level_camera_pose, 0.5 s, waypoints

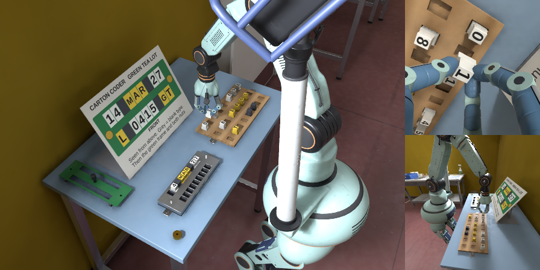R 14 970 1104, 0 100 0, -86 0 51, 11, tips 0 -25 146, 6 4 145, -6 4 145. Base. Camera 1049, 0 71 71, 100 0 0
R504743526500600500414500551011t500500500i500500500m500500500 B500500500

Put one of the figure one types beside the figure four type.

R486740479500600499414501551000t500510496i492493494m508493494
